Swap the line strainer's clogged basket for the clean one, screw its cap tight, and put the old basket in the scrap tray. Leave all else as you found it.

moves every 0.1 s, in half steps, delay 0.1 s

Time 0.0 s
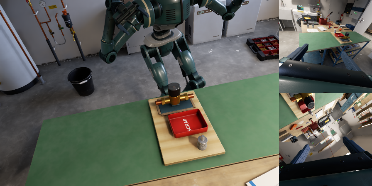C542 R485598469556524421580462546110e431657510 L648618546472529408405506531110e642668626

hold
B503498496
B509494485
B519489471
B528483456
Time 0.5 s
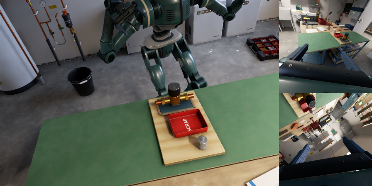C542 R482598468554524419581462544110e430657510 L646618540470529409406506533110e643668623

B537477444
B542472434
B546469428
B547468424
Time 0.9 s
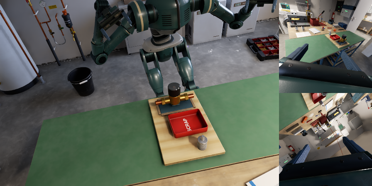C542 R461598459540524412588462529110e417657510 L635618503455529416413506549110e645668589

B547469425
B545470427
B542472432
B536476442
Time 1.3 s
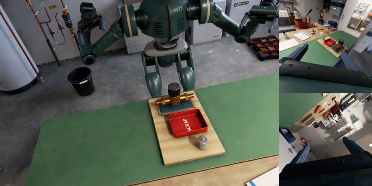C542 R435598454523524406592462512110e400657513 L614618464440529426424506564110e639668541

B529481454
B520487468
B511494483
hold
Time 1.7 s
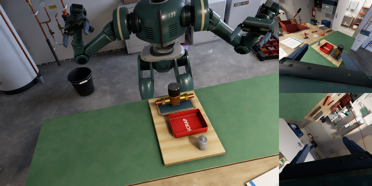C542 R414598453509524403592462499110e389657517 L592618437429529435434506575110e629668511

hold
hold
hold
hold
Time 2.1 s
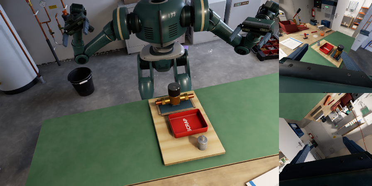C542 R414598453508524403592462499110e388657517 L593618437429529435434506575110e629668509

hold
hold
Re504504482
Re508508465
Re511508455
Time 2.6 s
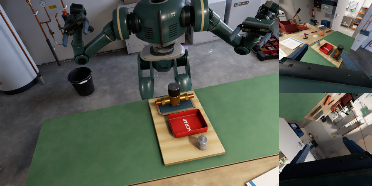C542 R414598453508524403592462499110e388657516 L593618437429529435434506575110e629668509

Re513506458
hold
R500500500
hold
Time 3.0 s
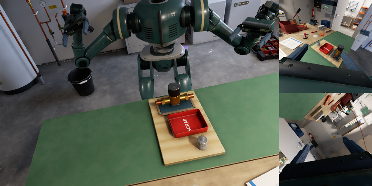C542 R414598453509524403592462499110e391658508 L593618437429529435434506575110e629668509

hold
R501500498500500500475 L499502497500500500460
R508506488502500494500e499500510 L494510492499500504460
R519516475506502489500e493498521 L490524480496500505460
R537530454509504480500e493494521 L482546462497500503463
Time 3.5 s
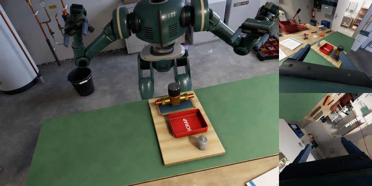C542 R415599452509525404591459498095e390658509 L592620436429527435434505575093e628669509

R552540436514504473500 L476564447500500500500
R564546425518504468500 L477564450508498488500
R569548425520506467500e483462481 L484554462516496474500
R573546432521508469500e482448468 L492536480518494468500
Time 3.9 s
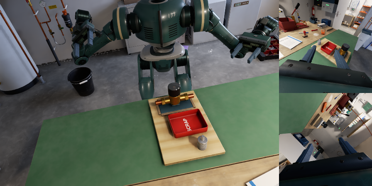C542 R426607438511533406582443490085e388655512 L587631426430532436434506575060e624673509

R570544440523508472500e488448456 L498524489517494470500
R571542449523508476500e509466425 L502516494519494471500
R577542455527508478500e532486397 L501514496519496471500
R584542460530510481500e553494379 L503514497518496468500
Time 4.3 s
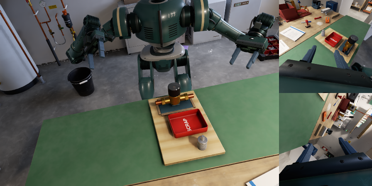C542 R441617426513546412569432474085e386645502 L587636424443555439433512573060e632663507

R590542468533510484500e559482385 L503512497518494468500
R594540480536508489500e557462399 L504512499518494466500
R595538489539508492500e552442412 L505512498520494467500
R594536497539508497500e554436419 L507512498520494467500
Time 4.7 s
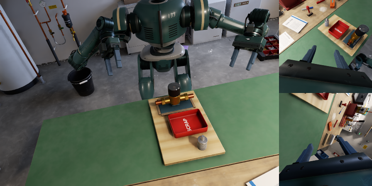C542 R460625420513565425559434453085e397641478 L588639423461574445433518572060e640648503

R594536505539508499500e557432429 L507512498518494466500
R594534510539508499500e560432436 L506512500518494466500
R593530513538508501500e562430445 L504510499518494468500e482478443
R592530515540506501500e568430452 L504510499518494468500e484470448
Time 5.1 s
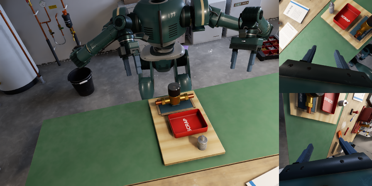C542 R479632421509583445555450433085e409628463 L589641423483588455435525572060e640640493

R590528515540506501500e570430459 L504508499518496468500e485470452
R593530513539508503500e576432465 L504508499516496474500e483476458
R591528513539508503500e582434472 L503504499511496481500e488482473
R592528515539508503500e589442476 L502502501506498489500
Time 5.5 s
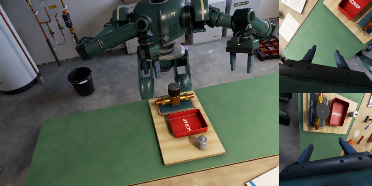C542 R499638424504595470552472419085e424613454 L590643422504594465438530572060e636634483

R590526515537508504500e592464479
R580532513532508505500e588478484
R562544509525506502500e568500488 L500500500500500500500
R539548505516504502500
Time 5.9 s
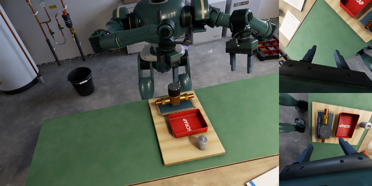C542 R516644427500600495547496412085e443604449 L590643422507594466438530572060e635633481

R516546503
R504530501
hold
R498502499
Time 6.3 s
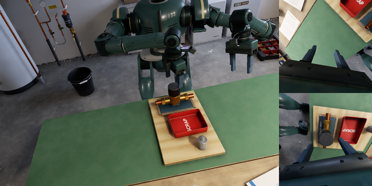C542 R520652427500600500547500411085e449608448 L590643422507594466438530572060e635633481

hold
hold
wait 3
R500510500500500500489
R500522500
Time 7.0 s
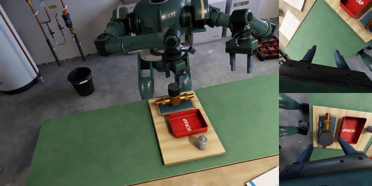C542 R520652427500600500547500412084e448608448 L590643422507594466438530572060e635633481

R501536498
R501544498
R501546498
R500544500501500498500
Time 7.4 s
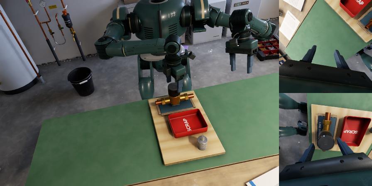C542 R520660427500600500547500411074e448611448 L590643422507594466438530572060e635633481

R501538498
R500528500
R500516500
hold
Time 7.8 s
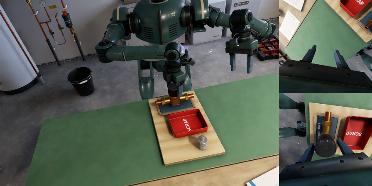C542 R520667426500600500547500411074e447615448 L590643422507594466438530572060e635633481

hold
hold
R500498500500500500470
hold
R500500500
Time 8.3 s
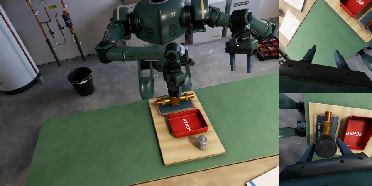C542 R520667427500600500547500411071e447616448 L590643422507594466438530572060e635633481

hold
hold
hold
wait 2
R500500500500490500500
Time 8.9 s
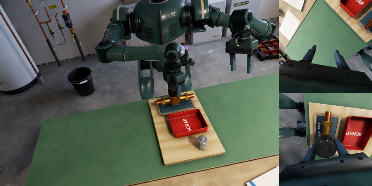C542 R520667426500600500546500411057e447616448 L590643422507594466438530572060e635633481

R500498500500480500500
R500498500500462500500
R500498500500446500500
R500498500500420500500
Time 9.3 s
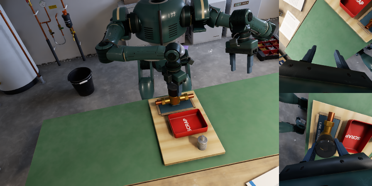C542 R520667426500600500562500421057e447616448 L590643422507594466438530572060e635633481

R500498500500400500500
R500498500498388499500
R500498500498388499500
R500498500498388499500
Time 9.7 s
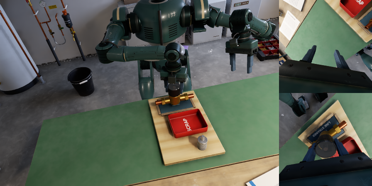C542 R520667426500600500598500480057e448616447 L590643422507594466438530572060e635633481

R500498500498386499500
R500498500499386497500
R500498500501388498500
R500498500501388498500
